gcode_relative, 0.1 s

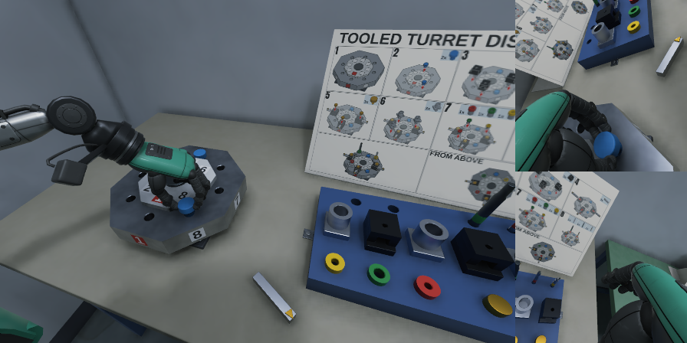R 372 -401 307, 0 1 -100, 90 -43 0, 96, tips 15 -12 123, 21 106 124, 4 106 125, -13 107 122, -28 104 102. L 384 260 62, 0 0 -100, -49 87 0, 25, tips 14 -25 124, 24 -65 126, 6 -65 125, -10 -42 56, -22 -42 51. Base. Head 17 32. Camera 154 26 382, 72 25 -65, 29 -96 -5

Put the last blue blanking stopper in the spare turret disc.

T2 G91 G1 X-0.1 Y0.1 Z-1.8 A0.0 B0.0 C0.0 S11.0
